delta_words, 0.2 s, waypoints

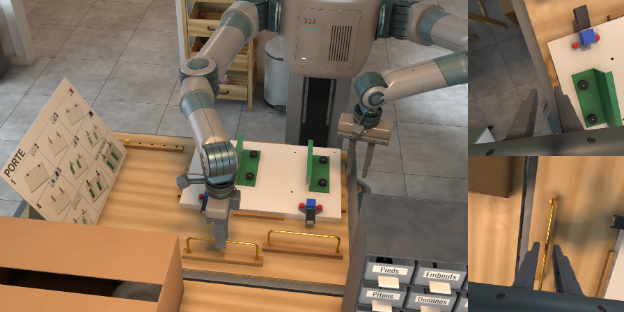R -39 1045 921, 0 100 0, 14 0 99, 24. L 324 1006 1127, 0 100 0, -95 0 31, 30. Base. Camera 1935, -1 65 76, 100 1 0

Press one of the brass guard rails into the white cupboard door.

R down 4 tipaway 0 L right 0 B500500500
